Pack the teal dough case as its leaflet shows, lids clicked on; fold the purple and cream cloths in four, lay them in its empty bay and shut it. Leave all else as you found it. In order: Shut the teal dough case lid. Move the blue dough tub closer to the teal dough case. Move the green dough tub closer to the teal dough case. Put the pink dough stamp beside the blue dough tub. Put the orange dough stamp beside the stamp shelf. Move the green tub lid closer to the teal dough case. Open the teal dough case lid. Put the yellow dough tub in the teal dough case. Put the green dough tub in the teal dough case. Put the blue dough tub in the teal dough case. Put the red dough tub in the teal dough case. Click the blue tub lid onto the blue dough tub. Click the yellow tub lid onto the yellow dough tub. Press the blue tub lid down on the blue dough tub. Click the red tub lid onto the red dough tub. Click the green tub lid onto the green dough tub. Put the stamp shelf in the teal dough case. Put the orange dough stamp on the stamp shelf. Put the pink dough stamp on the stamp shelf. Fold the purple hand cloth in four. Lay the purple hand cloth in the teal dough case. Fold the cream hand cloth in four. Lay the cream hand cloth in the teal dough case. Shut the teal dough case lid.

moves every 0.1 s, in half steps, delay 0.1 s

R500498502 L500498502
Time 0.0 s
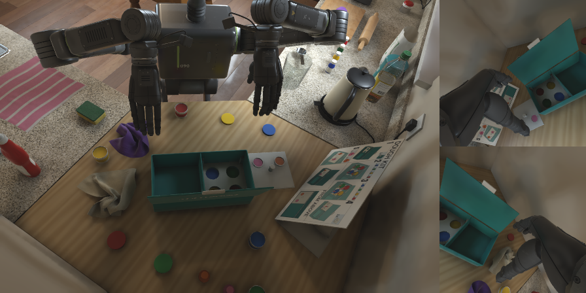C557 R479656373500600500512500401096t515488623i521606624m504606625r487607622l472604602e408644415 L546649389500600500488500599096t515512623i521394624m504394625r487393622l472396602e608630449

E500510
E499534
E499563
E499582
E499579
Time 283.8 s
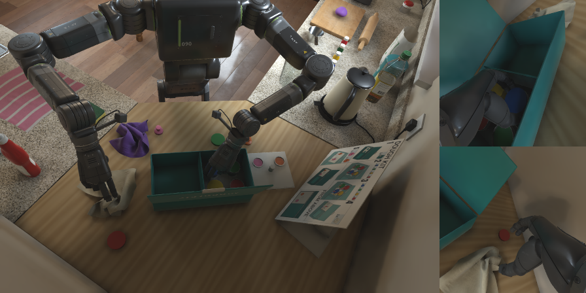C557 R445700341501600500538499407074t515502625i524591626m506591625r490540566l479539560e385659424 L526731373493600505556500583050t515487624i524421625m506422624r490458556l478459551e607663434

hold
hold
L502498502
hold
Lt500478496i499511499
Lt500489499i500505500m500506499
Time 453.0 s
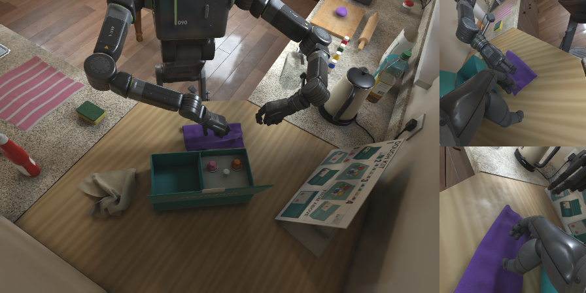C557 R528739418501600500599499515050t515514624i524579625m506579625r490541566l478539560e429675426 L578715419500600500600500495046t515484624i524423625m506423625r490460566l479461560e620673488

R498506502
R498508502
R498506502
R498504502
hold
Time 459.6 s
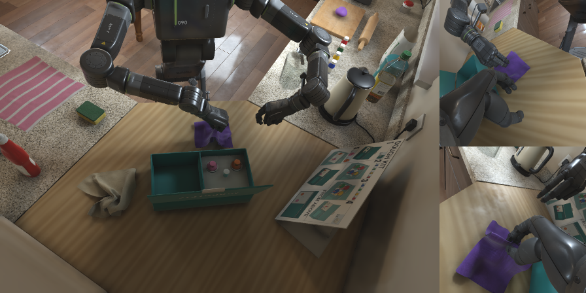C557 R528729418502600501599498515000t517542622i525555625m507554624r490543556l478542551e428669425 L578715419500600500600500495046t515484624i524423625m506423625r490460566l479461560e620673488

R498468500
R498468502
R498468502m498488494
R498468502
R498468502t501523490
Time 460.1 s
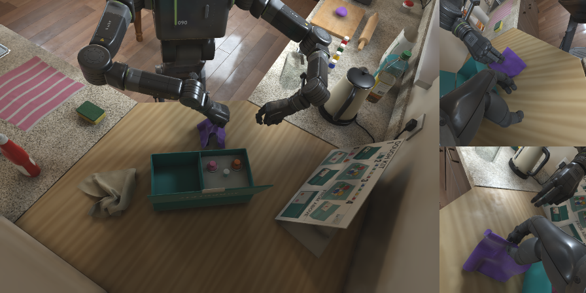C557 R528722417501600501599499515000t517542622i524555626m507554624r490543556l478542551e428666424 L578715419500600500600500495046t515484624i524423625m506423625r490460566l479461560e620673488

R498468502
R498468502
R498470500i497484493
R498470500500500502500
R498468500t501523489m498487493
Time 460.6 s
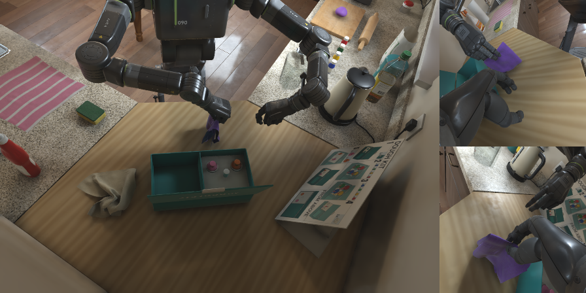C557 R528715417501600501599499515000t517542623i524556626m507554625r490543556l478542551e428663424 L578715419500600500600500495046t515484624i524423625m506423625r490460566l479461560e620673488

R498466502t501523489
R498468502i494485494m500489494e502480498
R498472502
R498476502
R498480502i496483493
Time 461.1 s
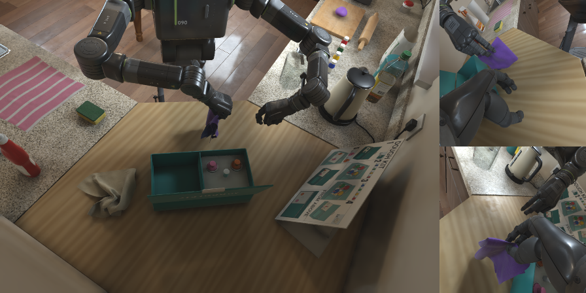C557 R528708417500600500599500515000t517543623i524556626m504549623r490543556l478542551e428658424 L578715419500600500600500495046t515484624i524423625m506423625r490460566l479461560e620673488

R498484502
hold
hold
hold
hold
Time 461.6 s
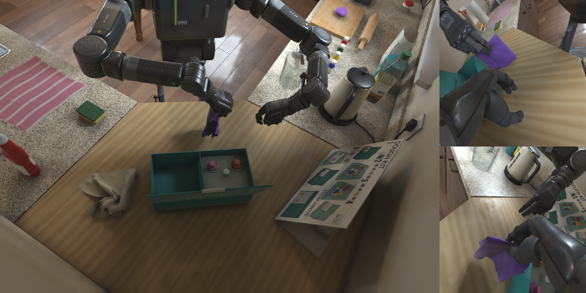C557 R528705417500600500599500515000t518543623i525556626m505550623r490543556l478542551e428657424 L578715419500600500600500495046t515484624i524423625m506423625r490460566l479461560e620673488

hold
hold
hold
hold
R496496502
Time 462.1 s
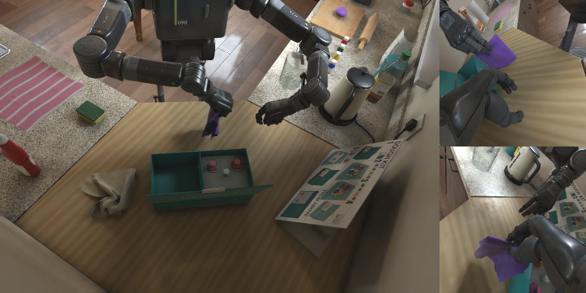C557 R528705417500600500599500515000t518543623i525556626m505550623r490543556l478542551e428657424 L578715419500600500600500495046t515484624i524423625m506423625r490460566l479461560e620673488

R496490500500502500500
R494480499500506500500
R495468495500510500500
R493458493498514500500
R489450491498520500500
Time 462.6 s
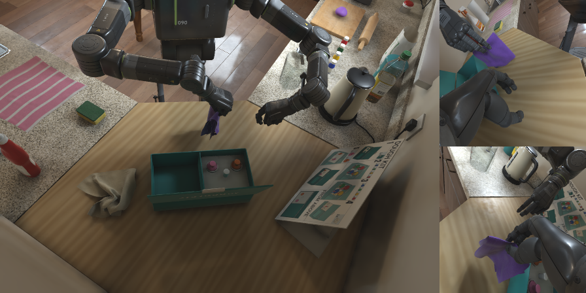C557 R528702417500600501599500512000t518543623i525556626m505550623r490543556l478542551e427655424 L578715419500600500600500495046t515484624i524423625m506423625r490460566l479461560e620673488

R487446488500522500500
R486448484500524500500e487462505
R484452482500522500500e489462505
R482460480500522500500
R482466480500524500500
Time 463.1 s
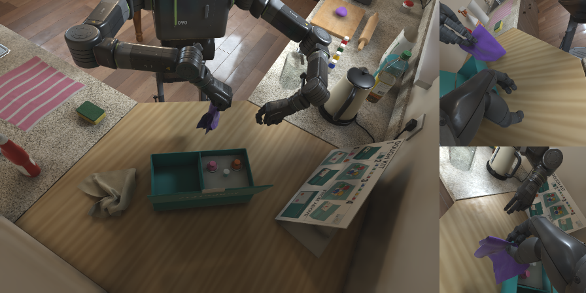C557 R526691413500600500600500495000t518543623i525556626m505550623r490543556l478542551e424647425 L578715419500600500600500495046t515484624i524423625m506423625r490460566l479461560e620673488

R481474477500528500500
R479478475498530500500
R473480471500532500500
R472482466500534500500
R468482462500534500500
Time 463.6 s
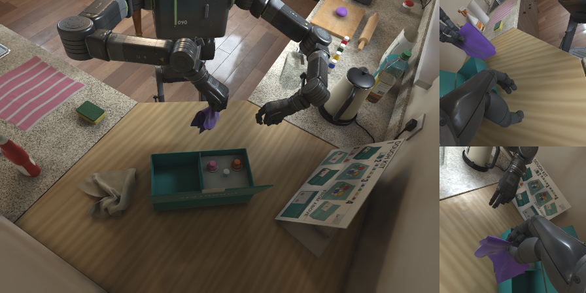C557 R521685407500600500596500473000t518543623i525556626m505550623r490543556l478542551e421643426 L578715419500600500600500495046t515484624i524423625m506423625r490460566l479461560e620673488

R469484460500534500500
R467484458500532500500
R467486458498532502500
R465488457498534502500e491482507
R465488455500534500500e491484507
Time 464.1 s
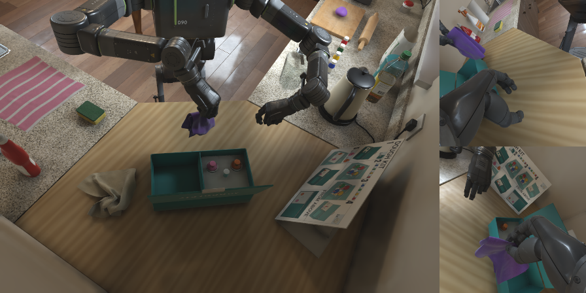C557 R514682397500600500585500448000t518543623i525556626m505550623r490543556l478542551e417640428 L578715419500600500600500495046t515484624i524423625m506423625r490460566l479461560e620673488

R465490455500534500500e493488505
R467492456500532500500e496492503
R469494458498532500500
R471496456498532500500
R471498454500534500500
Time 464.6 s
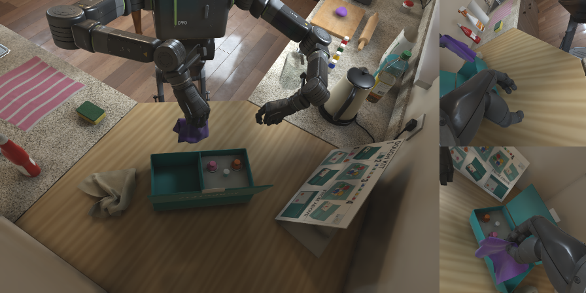C557 R507680386500600500568500427000t518543623i525556626m505550623r490543556l478542551e415637429 L578715419500600500600500495046t515484624i524423625m506423625r490460566l479461560e620673488

R472502452500534500500
R470504450500534500500
R470506450500532500500
R470506450500532500500
R472510452498534500500
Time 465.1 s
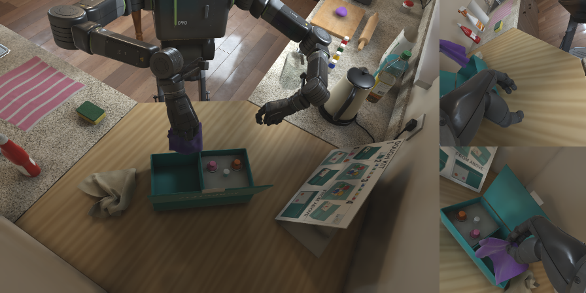C557 R500681374500600501546501411000t518543623i525556626m505550623r490543556l478542551e416637429 L578715418500600500600500495046t515484624i524423625m506423625r490460566l479461560e620673488

R477512459498534500500e519496494
R482512466498532500500
R487512476500526500500
R490518487500522502500
R495526493500514500500
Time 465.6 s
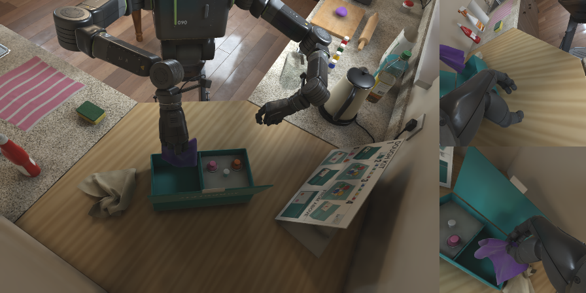C557 R495684365500600500521500402000t518543623i525556626m505550623r490543556l478542551e420636427 L578715418500600500600500495046t515484624i524423625m506423625r490460566l479461560e620673488

R497534496
R496544498500504500500
R496550498
R498552500
R498548500498502500500
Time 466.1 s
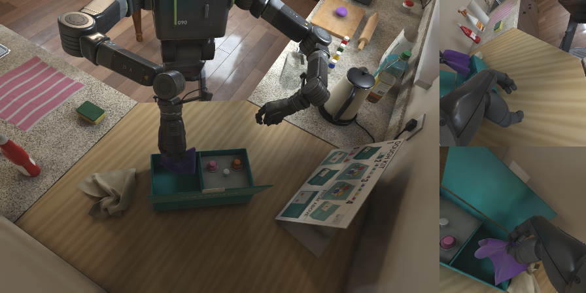C557 R495693363499600500514501401000t518543623i525556626m505550623r490543556l478542551e422641426 L578715419500600500600500495046t515484624i524423625m506423625r490460566l479461560e620673488

R498540502e504514497
R498528502500502500500
R498514504
hold
hold
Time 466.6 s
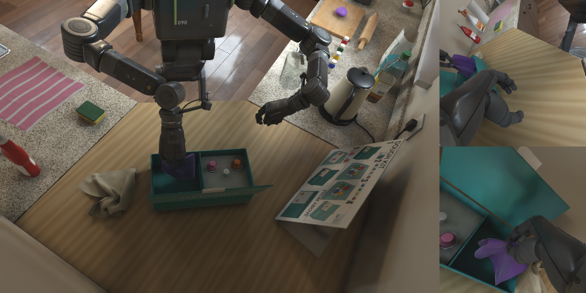C557 R495702363499600500513500401000t518543623i525556626m505550623r490543556l478542551e422644426 L578715419500600500600500495046t515484624i524423625m506423625r490460566l479461560e620673488

hold
hold
hold
R498500502
R498502504
R499506508502500498500
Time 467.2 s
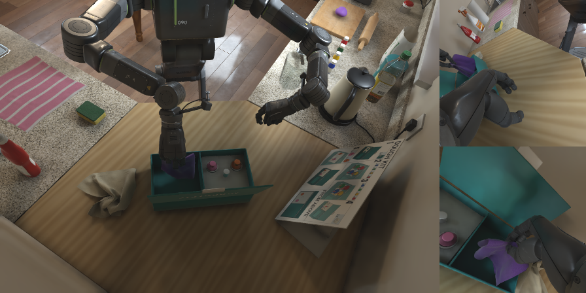C557 R495702363499600500513500401000t518543623i525556626m505550623r490543556l478542551e422644426 L578715419500600500600500495046t515484624i524423625m506423625r490460566l479461560e620673488

R499510510502498498500
R499512512504498498500
R496514514504496500500
R496516516504498500500
R498516516504498500500
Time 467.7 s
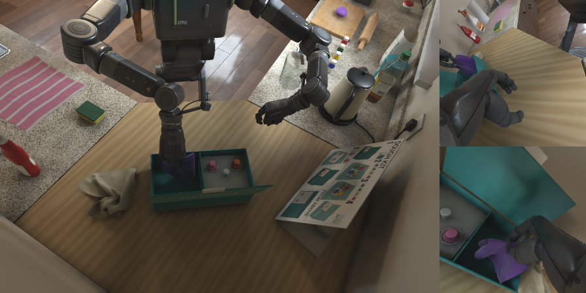C557 R495705365500600503514503401000t518543623i525556626m505550623r490543556l478542551e421645426 L578715419500600500600500495046t515484624i524423625m506423625r490460566l479461560e620673488

R498516514504498500500
R498516514504496500500
R498516514504496500500
R498514516504496500500
R498514516504496500500
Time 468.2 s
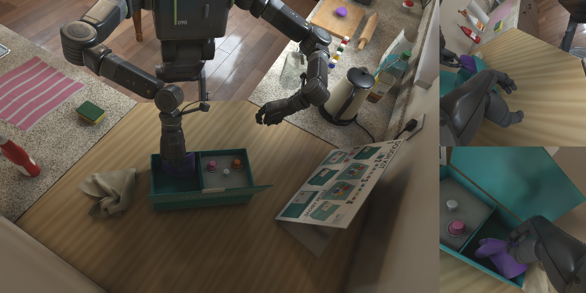C557 R495709368499600506517506402000t518543623i525556626m505550623r490543556l478542551e420647426 L578715419500600500600500495046t515484624i524423625m506423625r490460566l479461560e620673488

R496514516504496500500
R498514514504496500500
R498512514504496500500
R499508510
R497504508502498500500
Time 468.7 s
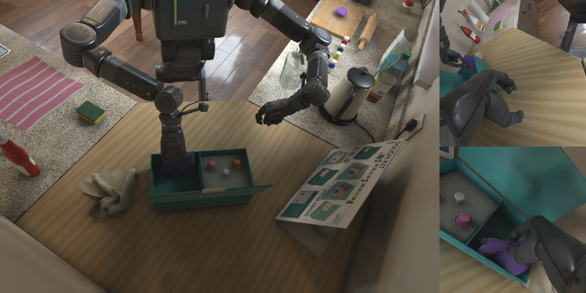C557 R495713371498600509520509402000t518543623i525556626m505550623r490543556l478542551e420649426 L578715419500600500600500495046t515484624i524423625m506423625r490460566l479461560e620673488

hold
R498500504
hold
hold
hold
R498502502
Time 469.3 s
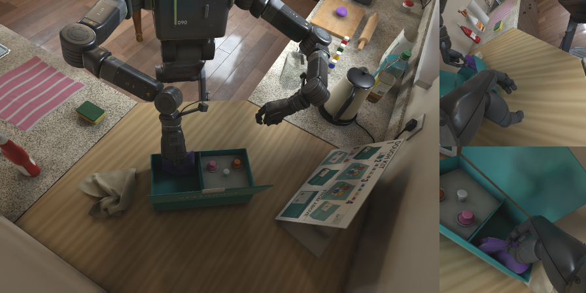C557 R495714372498599510521510403000t518543623i525556626m505550623r490543556l478542551e419650426 L578715419500600500600500495046t515484624i524423625m506423625r490460566l479461560e620673488

R498506502
R498512502500502500500
R498516500
R498518496500502500500
R499520492500502500500
